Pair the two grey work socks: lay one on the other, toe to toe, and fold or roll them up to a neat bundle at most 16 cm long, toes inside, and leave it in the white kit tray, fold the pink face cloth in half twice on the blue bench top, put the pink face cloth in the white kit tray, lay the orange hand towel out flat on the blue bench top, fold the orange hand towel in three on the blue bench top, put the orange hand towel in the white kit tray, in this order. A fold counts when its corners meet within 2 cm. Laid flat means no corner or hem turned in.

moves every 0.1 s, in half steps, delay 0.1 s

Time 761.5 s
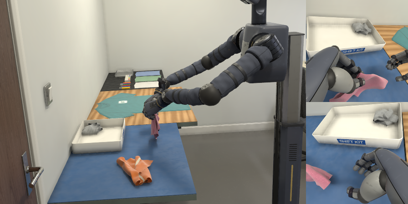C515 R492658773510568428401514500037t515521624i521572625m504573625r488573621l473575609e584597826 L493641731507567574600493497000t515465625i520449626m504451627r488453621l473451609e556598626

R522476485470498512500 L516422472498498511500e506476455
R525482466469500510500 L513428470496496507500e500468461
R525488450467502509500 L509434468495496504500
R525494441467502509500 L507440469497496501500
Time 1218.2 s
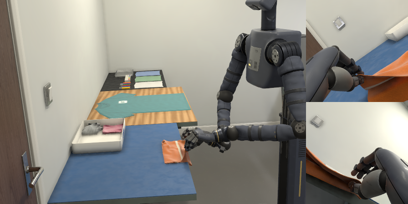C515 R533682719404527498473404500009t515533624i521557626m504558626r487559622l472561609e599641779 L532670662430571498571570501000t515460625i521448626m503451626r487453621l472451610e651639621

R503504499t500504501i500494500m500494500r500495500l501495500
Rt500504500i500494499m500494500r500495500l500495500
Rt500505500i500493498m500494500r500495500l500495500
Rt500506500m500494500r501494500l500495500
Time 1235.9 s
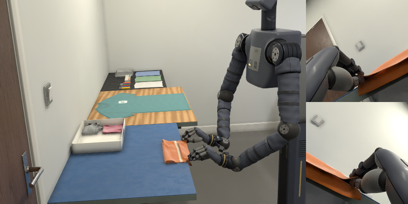C515 R532682720404528497472404499000t515539625i522550626m504548626r488547622l472549609e600641780 L535683661404528498528596500000t515460625i521448626m503451626r487453621l472451610e639642629

L502500501
hold
hold
hold
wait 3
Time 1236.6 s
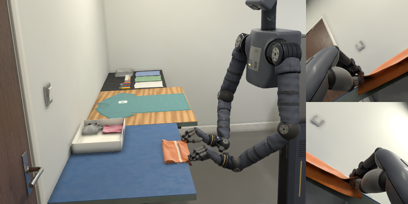C515 R532682720404528498472404499000t515539625i522550626m504548626r488547622l472549609e600641780 L536683661404528498528596500000t515460625i521448626m503451626r487453621l472451610e639642629

R500498500 L500498500
R500496500t502515494i498493497m500497497r499502500l500502500 L498496499t501485495i499507497m501503498r500498500l500498500
R498496499t501506497i499501499m500504498r499508500l500506500 L498496499t501495498i500500499m501496499r500493501l499494500
R497496501t501497499i499509501m500512501r500512500l500511500 L497496501t500504499i500494499m501489500r500487501l500489500
Rt501495499i500511500m500512500r501509500l500511500 L499496502502500501500t500507499i500493499m501489499l500489500
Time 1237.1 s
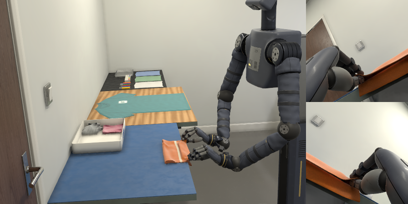C515 R532681719404528498472404499000t513538625i521550625m504552625r487553622l472554609e600641781 L535682661404528498528596500000t515460624i521445626m504447625r487447622l472446610e639642629

R499498502t502495500i500509499r500508500 L500496500t500509500i500493500r500493500
R500498500i500509499m500503499r500504500l500504500 Lt500505500i500496500m500497500l500496500
Ri500504500
hold
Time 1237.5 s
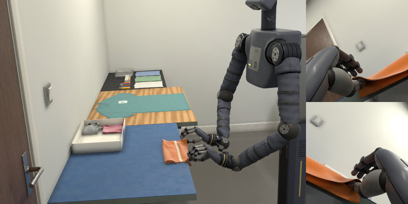C515 R532681720404528498472404499013t515533625i521562625m504561625r488561622l472562609e600641781 L535682661404528498528596501013t515467624i521440625m504439625r487440622l472438610e639642629

Ri500499500
Rt500498500i500501500m500502500r500502500l500502500 Lt500502500i500498500m500498500r500497500l500497500
R509502501 L507502500
R516504500 L513504501
R521504500 L518504501
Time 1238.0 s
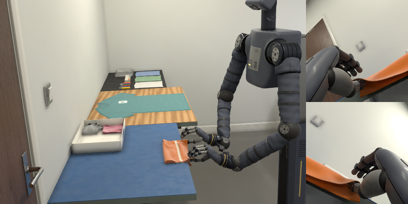C515 R533682720404528498472404499016t515531625i521562626m504562625r488563622l472564609e601641781 L537682661404528498528596501016t515469624i521438625m504438625r487437622l472435610e640642629

R521502500501500503500 L518504501499498502500
R521502500 L516504500
R519504499 L516504500
R518504501 L516502500
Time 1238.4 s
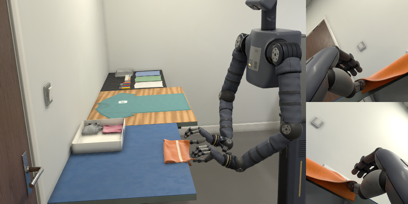C515 R538682720404527498473404499017t515531625i521562626m504563625r488563622l472564609e603642781 L540683661404527497527596500016t515469624i521438625m504437625r487437622l472435610e642642629

R519504499 L516502500
R521504500 L514502499
R521504500e503502499 L513500501
R520504502 L515500502
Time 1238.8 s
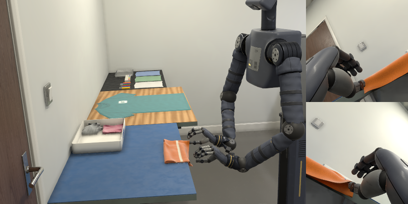C515 R542683720404527498473404499017t515531625i521562626m504563625r488563622l472564609e604643782 L544683661404527497527596500016t515469624i521438625m504437625r487437622l472435610e645642628

R516504500 L515502502
R512502500 L509502501
hold
L500500500
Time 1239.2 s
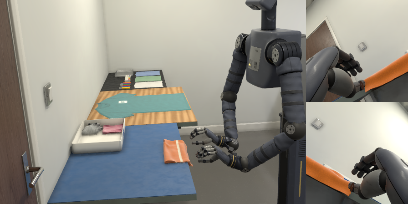C515 R545683720404527498473404499017t515531625i521562626m504563625r488563622l472564609e605643782 L546684662404527497527596500016t515469624i521438625m504437625r487437622l472435610e646641628

hold
hold
hold
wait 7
R500490500501500491500t500505500i500495500m500496500r500496500l500496500 L500490500501500491500t500496500i500503500m500504500r500505500l501505500
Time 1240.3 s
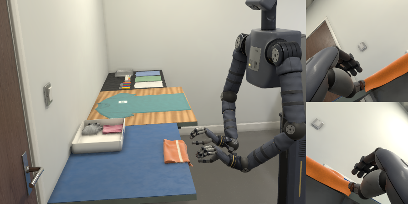C515 R545683720404527498473404499017t515531625i521562626m504563625r488563622l472564609e605643782 L546684662404527497527596500016t515469624i521438625m504437625r487437622l472435610e646641628

R500478500500500484500t500506500i500494500m500495500r500495500l500495500 L500478500501500482500i500504500m500505500r500506500l501506500e535488476
R500468500501502475500t500506500i500494500r500495500l500495500 L503466499501500475500t500496500m500505500r500506499l500506500
R498462499500502468500t500502499i500498499m500499500r500496500 L501460503501500470500t500496500i500504500m500504500
R492462498500500465500t500507498i500496499m500498500r500498500 L494460503501500466500t500498500i500501500m500501500
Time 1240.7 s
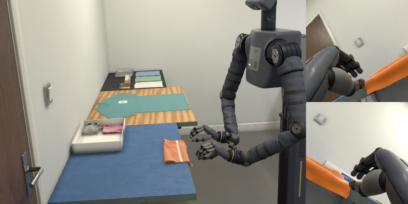C515 R545679720409541499459409499006t515537625i521557626m504558625r488558622l472559609e605640791 L546679662409542497542591501008t515465624i521441625m504442625r487443622l472441610e655638622

R485466498500500465500t500501500i500499500m500498500 L485466503500500465500t501494498i500503499m500502499
R478470499501500466500 L477470503500500465500t500499500i500501500
R473474498501500466500i500501500e478484522 L475474504501500466500t501495498i500503499m500502499
R471480497500500468500 L473478503502502469500t501491497i500505499m500503499
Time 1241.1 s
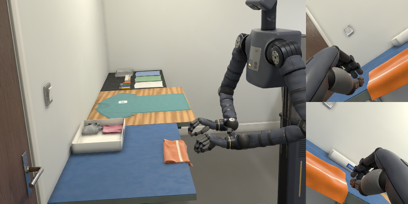C515 R541672719423564499436423499002t515538624i521555626m504556625r488556622l472559609e602637798 L543673662424564497564576502002t515461623i521444625m504445625r487443621l472442610e661638624

R471484497499500469500 L470482503501502470500t500501500i500499500m500499500
R469486498500500468500 L467484504500500468500t500498500i500501500m501500500
R464488498500500465500 L466490503501500463500t499507502i500498501m500498501
R460492497500500465500 L463498504499500462500t500502501i500500501
